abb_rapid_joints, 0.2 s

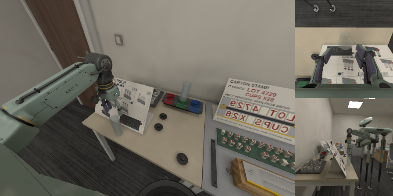R joints -113 106 71 110 -112 -101 -1, 476 349 198, 0 -1 -100, 1 100 -1, 69. Torso joints 609. Base. Head 26 39. Camera 233 38 570, 70 34 -63, 44 -90 0
MoveAbsJ [-112.9,106.4,71.3,109.6,-112.5,-101.0,-1.4], vmax, fine, tool0;
g_MoveTo 69.0;
Set_torso [609.2];
Set_base [0.0,0.0,0.0];
Set_head [26.0,39.1];

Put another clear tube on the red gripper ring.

MoveAbsJ [-114.1,105.7,73.2,111.0,-111.1,-99.3,-0.7], vmax, fine, tool0;
Set_base [0.0,-0.1,0.0];
Set_head [25.9,39.1];
